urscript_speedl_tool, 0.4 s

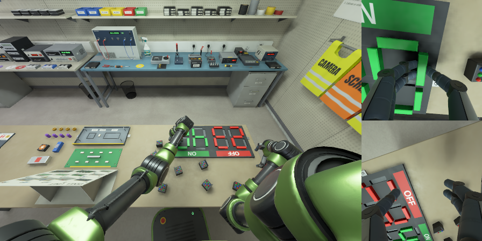R 475 709 304, 0 100 0, -20 0 -98, 89, tips 0 -54 146, 12 53 147, -12 52 147. L -35 813 474, 1 100 0, -100 1 -2, 14, tips 0 15 145, 12 -15 146, -12 -16 147. Base. Camera 1626, 0 76 65, 100 0 0

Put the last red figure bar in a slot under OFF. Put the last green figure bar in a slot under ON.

speedl(in_tool([0.000, 0.000, 0.000, 0.00, 0.00, 0.00]), a=5) # right
rq_move(74) # right
set_thumb([0.000, 0.000, 0.000]) # right
set_index([0.000, 0.000, 0.000]) # right
set_middle([0.000, 0.000, 0.000]) # right
speedl(in_tool([-0.001, -0.002, -0.015, 0.00, 0.00, 0.00]), a=5) # left
rq_move(209) # left
set_thumb([0.000, 0.022, 0.003]) # left
set_index([0.000, -0.019, 0.003]) # left
set_middle([0.000, -0.021, 0.003]) # left
set_base([0.000, 0.000, 0.000])
